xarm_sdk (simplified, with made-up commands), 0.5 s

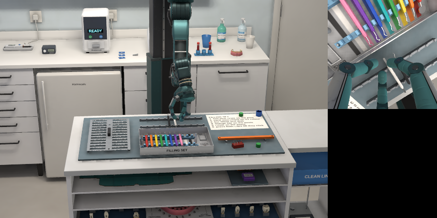R 487 -135 86, -3 -21 -98, -95 -29 9, 21, tips 0 -18 152, 16 9 153, -16 9 153. Base. Camera 2624 -856 1139, -87 26 -41, 29 96 0
arm.set_servo_cartesian([487.2, -135.1, 86.3, 174.5, -11.0, -71.9])
arm.set_gripper_position(120)
arm.move_thumb(0.0, -18.4, 152.2)
arm.move_index(16.4, 9.5, 152.7)
arm.move_middle(-16.3, 9.4, 152.7)
base.move(0.0, 0.0, 0.0)

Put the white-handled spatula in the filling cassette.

arm.set_servo_cartesian([402.3, -124.1, 86.9, 176.7, -6.0, -72.5])
arm.set_gripper_position(117)
arm.move_thumb(0.0, -17.8, 152.3)
arm.move_index(16.6, 9.2, 153.0)
arm.move_middle(-16.4, 9.3, 152.8)
base.move(-0.1, 0.0, 0.0)
